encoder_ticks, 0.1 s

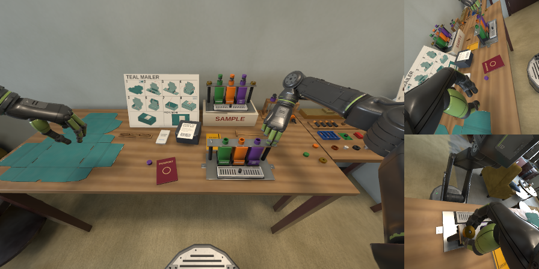R joints 99 39 -105 57 131 -108 -124, 492 -287 141, 1 0 -100, -81 58 -1, 24, tips 15 27 125, 24 65 126, 6 65 126, -10 41 66, -22 39 59. L joints 97 84 -75 95 121 -86 -46, 399 399 237, 0 0 -100, -47 88 -1, 14, tips 15 -32 124, 23 -61 126, 7 -61 125, -10 -40 66, -21 -39 59. Torso joints 356. Base. Head 0 43. Camera 105 1 531, 73 0 -68, 0 -100 0
3178,2486,855,2691,3538,816,639,24,15,27,125,24,65,126,6,65,126,-10,41,66,-22,39,59,3150,3007,1192,3132,3421,1070,1524,14,15,-32,124,23,-61,126,7,-61,125,-10,-40,66,-21,-39,59,356,0,0,2048,2048,2536

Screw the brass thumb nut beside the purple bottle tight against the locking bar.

3176,2510,864,2709,3553,853,710,6,17,52,116,22,51,122,6,53,121,-10,41,63,-21,39,56,3150,3007,1192,3132,3420,1070,1524,14,15,-32,124,23,-62,125,6,-61,124,-10,-40,66,-21,-39,59,356,0,0,2048,2049,2536
